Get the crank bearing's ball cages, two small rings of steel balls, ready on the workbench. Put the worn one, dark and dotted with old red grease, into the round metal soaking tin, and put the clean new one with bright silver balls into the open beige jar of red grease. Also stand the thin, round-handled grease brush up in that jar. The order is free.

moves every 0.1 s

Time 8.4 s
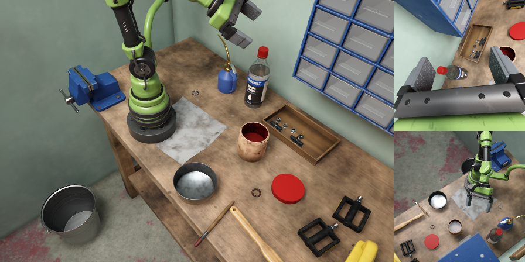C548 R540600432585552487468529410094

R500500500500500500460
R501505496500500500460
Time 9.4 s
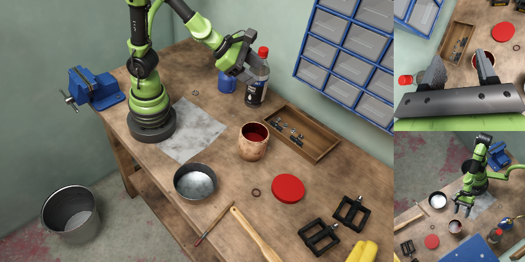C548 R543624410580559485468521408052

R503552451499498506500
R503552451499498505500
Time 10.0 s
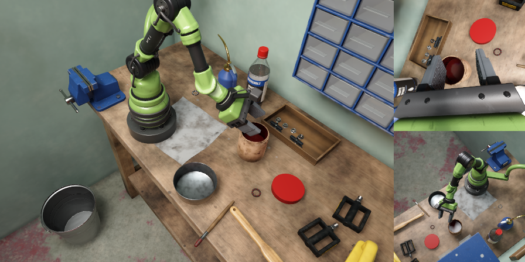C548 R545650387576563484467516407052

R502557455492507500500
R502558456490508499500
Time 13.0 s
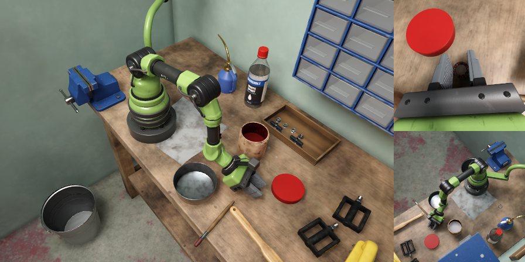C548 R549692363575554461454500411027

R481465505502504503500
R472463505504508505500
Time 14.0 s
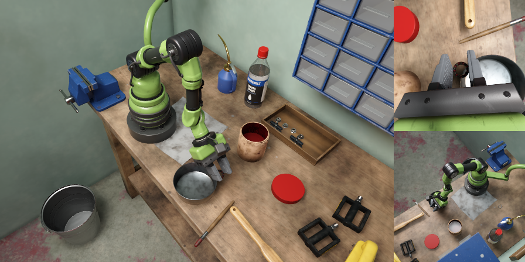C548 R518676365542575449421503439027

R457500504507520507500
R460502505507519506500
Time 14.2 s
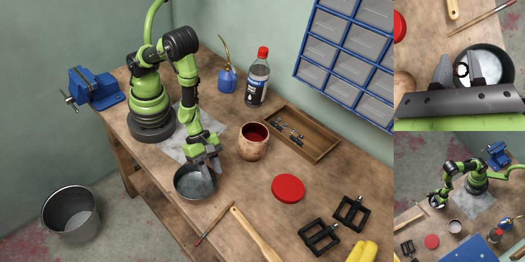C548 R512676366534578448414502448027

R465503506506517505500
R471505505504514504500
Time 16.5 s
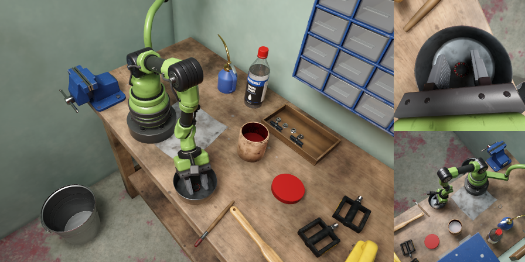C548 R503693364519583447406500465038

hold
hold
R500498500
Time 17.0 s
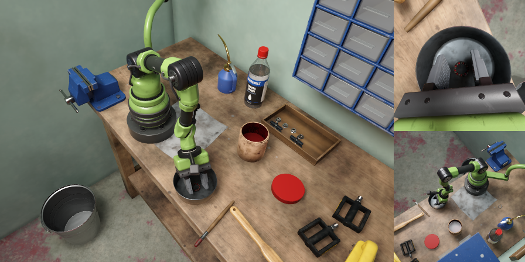C548 R502692364519583447406500465038

R496464509
R496455513501501500500
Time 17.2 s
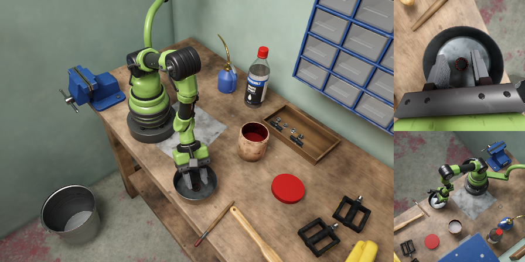C548 R502686366519583447406500465038

R496459519504506498500
R498469524507512496514
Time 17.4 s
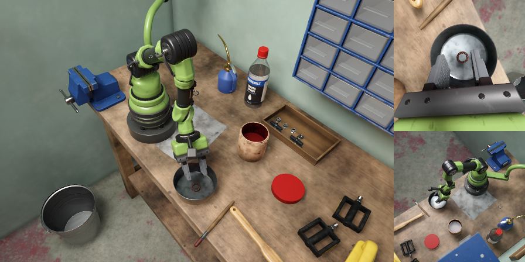C548 R501679369519584449405501468038

R500484527510517495500
R502494528511520494500
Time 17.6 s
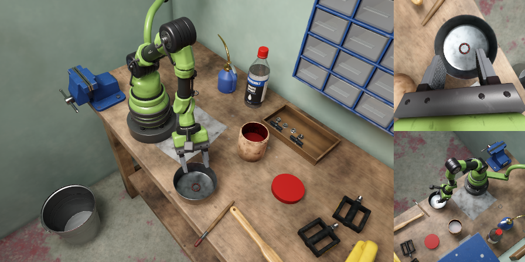C548 R501676373516586452403506478052

R503502527512521494500
R503505527512522495500
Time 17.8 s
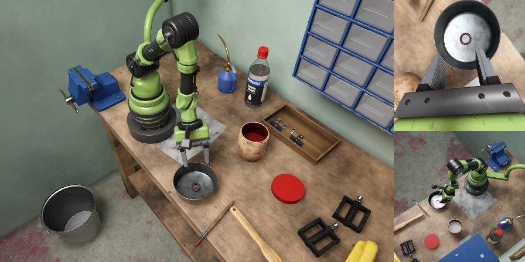C548 R502676378514588455401511490052

R503507527512522495500
R503508527512521496500
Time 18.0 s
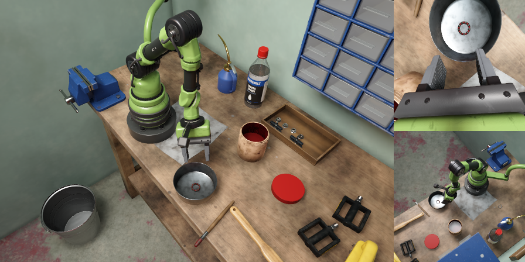C548 R502678382511591460401513504052

R503509528512521496500
R504509528512521496500
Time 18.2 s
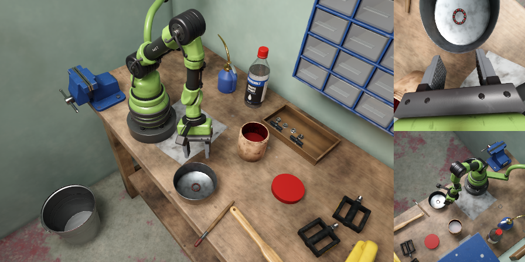C548 R503679387509593465402515516052

R504508529512522497500
R504508529512522498500
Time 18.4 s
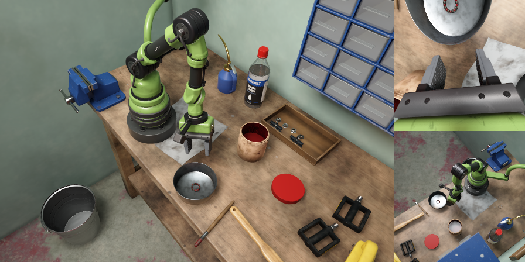C548 R504680391506595470406515529052

R505507529512522498500
R505507529512521498500
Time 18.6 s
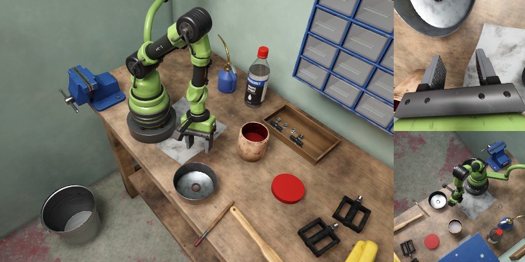C548 R504682396504597476410514542052

R505507529512522499500
R505507529513522500500
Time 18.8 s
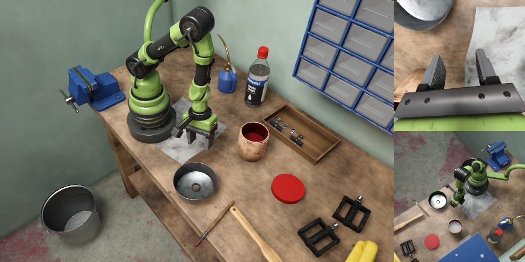C548 R505683401502598482416512553052

R505506529513522501500
R505506529512522501500
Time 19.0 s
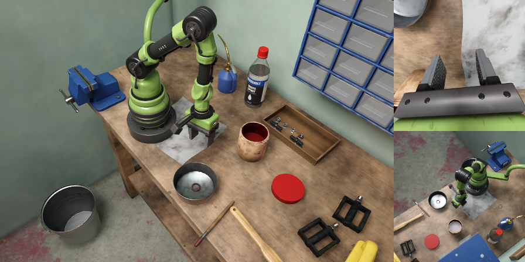C548 R506684406500599489424507564052

R506505529511521502500
R506504529511521503500
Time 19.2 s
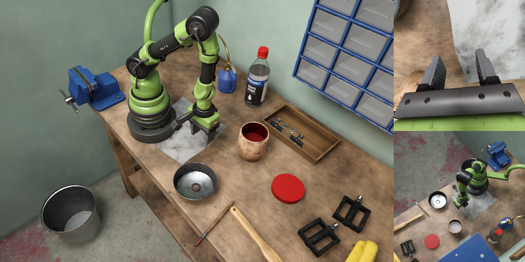C548 R507685410498600495432502573052

R506504529511522504500
R505503529511522505500
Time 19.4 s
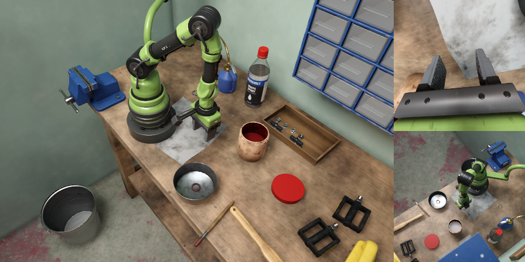C548 R508685415495600502442496581052

R505503529511522505500
R505502528511522506500
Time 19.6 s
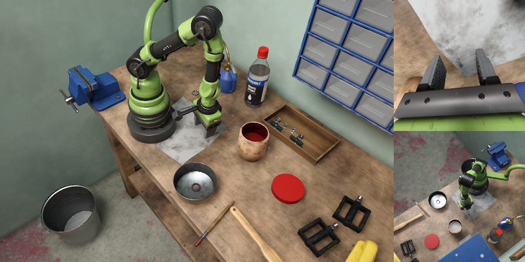C548 R509686420493599509452489587052

R505502528510522507500
R504501528510521508500
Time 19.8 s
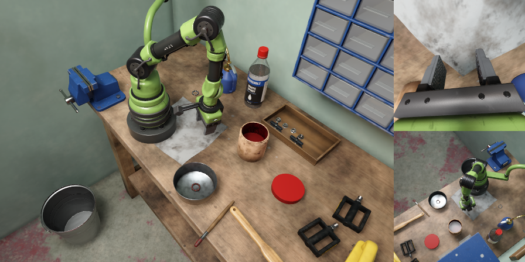C548 R509686424491598515464482592052

R503500528509521509500
R502499528509521509500
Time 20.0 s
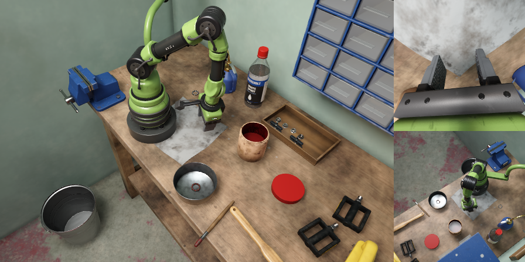C548 R510686429488597521476476594052

R501499527508521510500
R499499527508521511500
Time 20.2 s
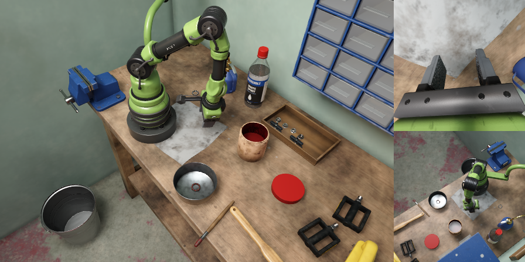C548 R510686434485595527489471595052

R498498527508521512500
R497498527508521512500
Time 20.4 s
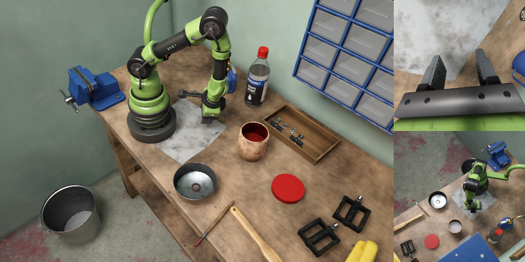C548 R510686438483593533503466594052

R497497527507521512500
R496497527506520512500
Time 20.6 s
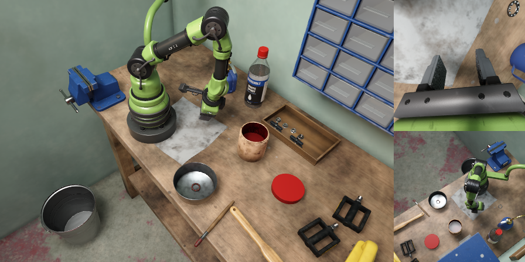C548 R509686442481590539516463592052

R495497527506520513500
R494496527506520513500
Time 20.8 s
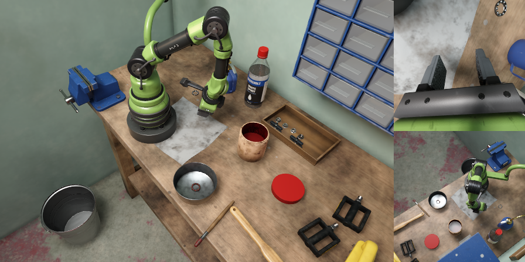C548 R508685447479587544529462588052

R493496526506520514500
R493496526505520514500
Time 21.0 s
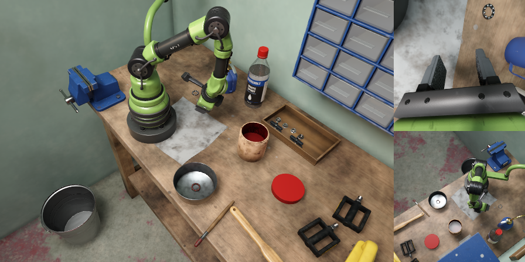C548 R507684451478584550542462583052

R493496525505520514500
R493496525505520514500
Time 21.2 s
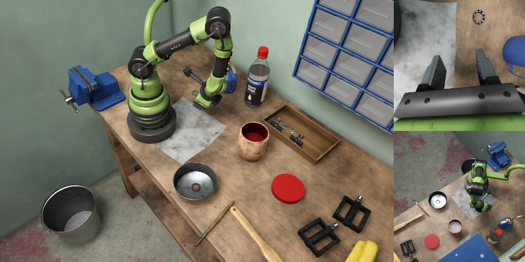C548 R506684455477581554554464576052

R493495525505520515500
R493495525504520515500
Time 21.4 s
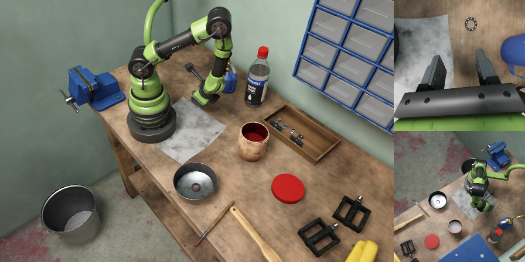C548 R505683460477577559565467569052

R494495525504519515500
R494495524504519515500
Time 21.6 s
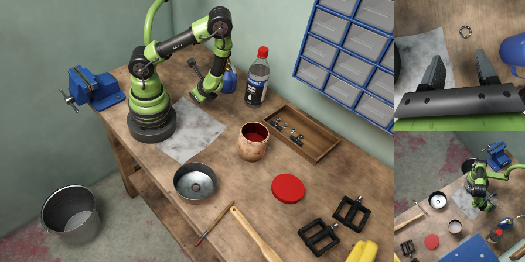C548 R504682464477574563575472560052

R494495524504519516500
R494496524504519516500
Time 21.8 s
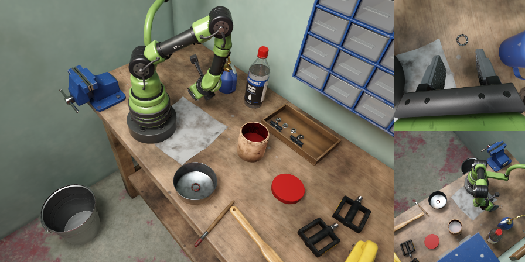C548 R503682468478571567583478551052

R495497524503519516500
R495499523503519515500
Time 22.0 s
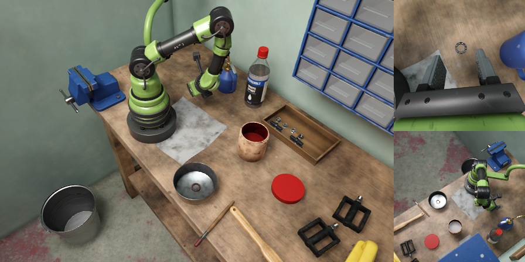C548 R502681472479568571590484542052

R495501522503518515500
R496505521502516514500
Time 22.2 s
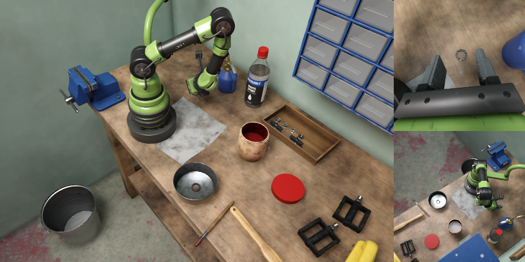C548 R501681475481565574594492532052

R497513519502512511500
R497520517501508507500
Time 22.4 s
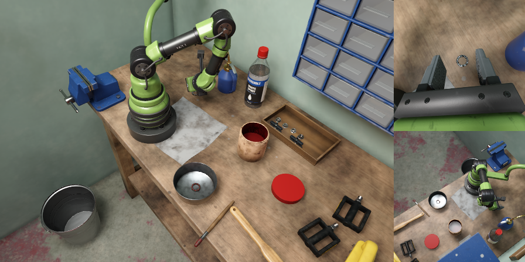C548 R501684478482563576597498525052

R497524514501505504500
R498522511
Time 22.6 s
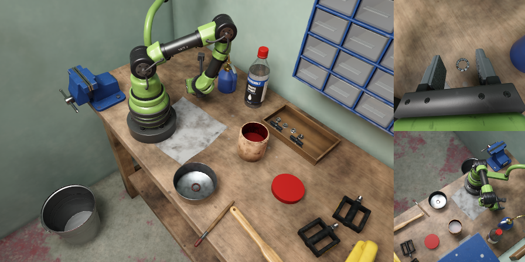C548 R500688481482562577597500523052

R499515507
hold
